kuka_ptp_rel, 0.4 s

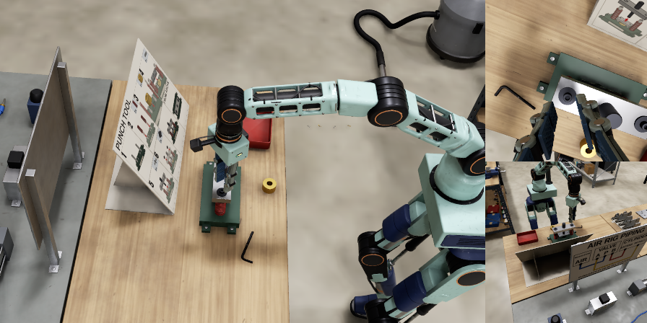R joints -11 51 -12 49 10 81 146, 676 62 1071, 0 0 -100, 57 -82 0, 28. Torso joints 398. Base. Camera 739 1086 2410, -6 -63 -77, -100 0 8

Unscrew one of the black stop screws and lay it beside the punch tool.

PTP_REL {A1 0.29, A2 0.72, A3 0.20, A4 1.55, A5 0.49, A6 -2.32, A7 -0.44}
GRIP(21.2)
